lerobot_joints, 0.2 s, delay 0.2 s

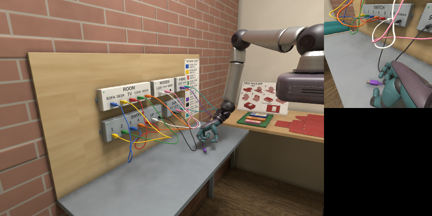R joints 29 82 8 95 -99 -41 54, 441 32 861, -28 48 -83, 87 50 0, 17, tips 17 25 107, 17 69 108, 6 44 74, -10 40 66, -22 39 60. Torso joints 908. Base. Camera 56 868 1278, 61 -75 -24, -78 -62 -4
{"j1.pos": 29.3, "j2.pos": 82.2, "j3.pos": 8.5, "j4.pos": 94.5, "j5.pos": -98.8, "j6.pos": -40.5, "j7.pos": 54.0, "grip.pos": 18, "thumb_x.pos": 17.1, "thumb_y.pos": 24.6, "thumb_z.pos": 106.6, "index_x.pos": 17.1, "index_y.pos": 69.4, "index_z.pos": 108.0, "middle_x.pos": 6.0, "middle_y.pos": 43.6, "middle_z.pos": 73.9, "ring_x.pos": -9.9, "ring_y.pos": 40.2, "ring_z.pos": 65.6, "little_x.pos": -21.6, "little_y.pos": 39.2, "little_z.pos": 59.6, "t1.pos": 908.4, "forward.pos": 0.0, "left.pos": 0.0, "turn_left.pos": 0.0}

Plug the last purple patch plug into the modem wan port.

{"j1.pos": 27.3, "j2.pos": 84.4, "j3.pos": 8.3, "j4.pos": 91.6, "j5.pos": -100.6, "j6.pos": -41.3, "j7.pos": 55.3, "grip.pos": 18, "thumb_x.pos": 17.1, "thumb_y.pos": 24.5, "thumb_z.pos": 106.6, "index_x.pos": 17.3, "index_y.pos": 69.0, "index_z.pos": 108.2, "middle_x.pos": 6.5, "middle_y.pos": 43.5, "middle_z.pos": 74.3, "ring_x.pos": -9.9, "ring_y.pos": 40.1, "ring_z.pos": 65.7, "little_x.pos": -21.5, "little_y.pos": 39.1, "little_z.pos": 59.2, "t1.pos": 908.4, "forward.pos": 0.0, "left.pos": 0.0, "turn_left.pos": 0.0}
